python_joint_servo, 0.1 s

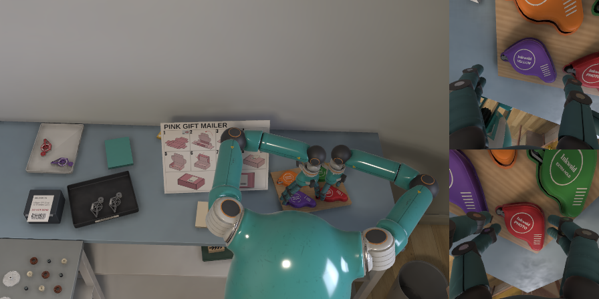R joints 94 55 -73 111 -96 87 -76, 452 -119 46, 1 -2 -100, 88 -47 2, 78, tips 0 -48 146, 12 47 147, -12 47 147. L joints 104 34 -76 105 -86 91 33, 380 -8 67, -12 7 -99, 51 -85 -12, 126, tips 0 75 146, 12 -74 146, -12 -74 146. Torso joints 424. Base. Camera -684 114 1652, 61 11 -79, 21 -98 3
right.servo_j([1.648, 0.962, -1.269, 1.936, -1.676, 1.510, -1.319])
right.gripper.move(0.078)
right.move_thumb(0.000, -0.048, 0.146)
right.move_index(0.012, 0.047, 0.147)
right.move_middle(-0.012, 0.047, 0.147)
left.servo_j([1.822, 0.598, -1.328, 1.825, -1.498, 1.583, 0.584])
left.gripper.move(0.126)
left.move_thumb(0.000, 0.075, 0.146)
left.move_index(0.012, -0.074, 0.146)
left.move_middle(-0.012, -0.074, 0.146)
torso.move(0.424)
base.move(0.000, 0.000, 0.000)

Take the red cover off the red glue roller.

right.servo_j([1.625, 0.951, -1.284, 1.924, -1.707, 1.489, -1.323])
left.servo_j([1.820, 0.581, -1.333, 1.798, -1.507, 1.578, 0.573])
left.move_index(0.012, -0.073, 0.146)
